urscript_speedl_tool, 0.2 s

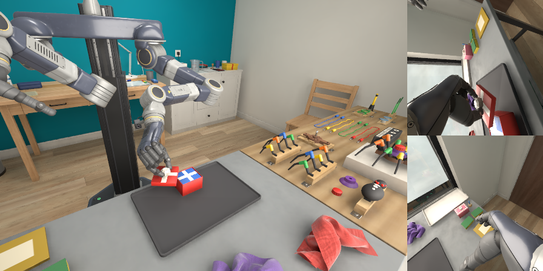R -355 179 356, 66 75 -3, -37 29 -88, 96, tips 15 -12 123, 21 106 124, 4 106 125, -13 107 122, -28 104 102. L -103 356 467, 57 77 -30, 46 1 89, 13, tips 15 -26 124, 15 -64 125, 7 -44 67, -10 -42 59, -22 -40 54. Base. Camera 451, 2 45 89, 100 -4 0

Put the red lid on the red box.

speedl(in_tool([0.000, 0.000, 0.000, 0.00, 0.00, 0.00]), a=5) # right
rq_move(0) # right
set_thumb([0.000, 0.000, 0.000]) # right
set_index([0.000, 0.000, 0.000]) # right
set_middle([0.000, 0.000, 0.000]) # right
set_ring([0.000, 0.000, 0.000]) # right
set_little([0.000, 0.000, 0.000]) # right
speedl(in_tool([-0.021, 0.033, 0.009, 0.44, 0.00, 0.53]), a=5) # left
rq_move(255) # left
set_thumb([0.000, 0.000, 0.000]) # left
set_index([0.000, 0.000, 0.000]) # left
set_middle([0.000, 0.000, 0.000]) # left
set_ring([0.000, 0.000, 0.000]) # left
set_little([0.000, 0.000, 0.000]) # left
set_base([0.000, 0.000, 0.00])
